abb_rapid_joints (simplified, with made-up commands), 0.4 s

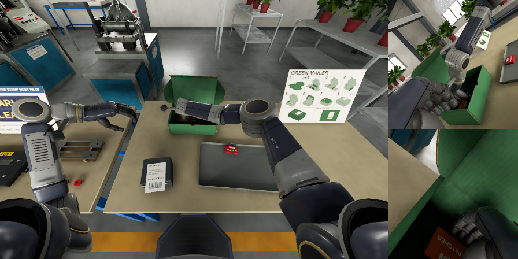R joints -9 83 -110 42 57 -52 75, 678 55 811, 9 0 -100, 99 -5 9, 58, tips 15 10 125, 21 82 125, 4 82 126, -12 82 122, -27 82 109. L joints 64 47 -36 95 93 -97 -47, 461 272 992, 21 -37 -91, -45 78 -42, 49, tips 15 -15 125, 21 -79 125, 4 -79 125, -13 -79 121, -27 -82 109. Torso joints 521. Base. Head 0 50. Camera 111 2 1377, 64 0 -77, 0 -100 0
T_ROB_R: MoveAbsJ [-8.5,82.6,-109.9,42.1,56.9,-51.7,75.1], v10, fine, tool0;
T_ROB_R: g_MoveTo 57.6;
T_ROB_R: Set_thumb [15.4,9.5,124.5];
T_ROB_R: Set_index [21.1,82.2,125.3];
T_ROB_R: Set_middle [4.1,82.0,125.5];
T_ROB_R: Set_ring [-12.4,82.4,122.1];
T_ROB_R: Set_little [-27.4,82.2,109.4];
T_ROB_L: MoveAbsJ [63.6,47.3,-35.7,94.8,92.9,-96.6,-47.2], v10, fine, tool0;
T_ROB_L: g_MoveTo 49.3;
T_ROB_L: Set_thumb [15.3,-14.8,124.6];
T_ROB_L: Set_index [20.8,-79.0,125.3];
T_ROB_L: Set_middle [4.2,-79.2,125.1];
T_ROB_L: Set_ring [-12.7,-79.4,121.5];
T_ROB_L: Set_little [-27.4,-82.0,109.0];
Set_torso [520.6];
Set_base [0.0,0.0,0.0];
Set_head [0.1,50.0];

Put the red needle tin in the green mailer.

T_ROB_R: MoveAbsJ [-7.8,84.0,-109.1,43.5,57.3,-53.1,74.5], v20, fine, tool0;
T_ROB_R: g_MoveTo 59.0;
T_ROB_R: Set_thumb [15.3,10.1,124.5];
T_ROB_R: Set_index [21.1,83.9,125.2];
T_ROB_R: Set_middle [4.1,84.2,125.5];
T_ROB_R: Set_ring [-12.3,84.7,122.0];
T_ROB_R: Set_little [-27.3,86.0,109.1];
T_ROB_L: g_MoveTo 49.0;
T_ROB_L: Set_thumb [15.4,-14.6,124.6];
T_ROB_L: Set_index [20.7,-79.4,125.2];
T_ROB_L: Set_middle [4.2,-79.3,125.1];
T_ROB_L: Set_ring [-12.7,-79.6,121.5];
T_ROB_L: Set_little [-27.5,-82.1,109.0];
